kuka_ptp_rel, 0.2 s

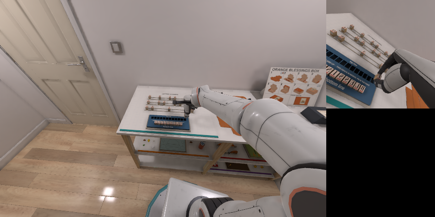R joints -18 -6 125 -18 28 8, 551 162 88, 1 0 -100, 98 19 1, 7, tips 21 45 176, 22 82 178, 9 63 90, -14 60 80, -31 59 73. Torso joints 363. Base. Camera 19 179 633, 69 19 -70, 27 -96 0

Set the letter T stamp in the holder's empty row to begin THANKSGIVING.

PTP_REL {A1 0.11, A2 -0.55, A3 0.72, A4 0.15, A5 -0.22, A6 -0.10}
GRIP(0.0)
SET_middle({middle_x 0.0, middle_y 1.4, middle_z -0.3})
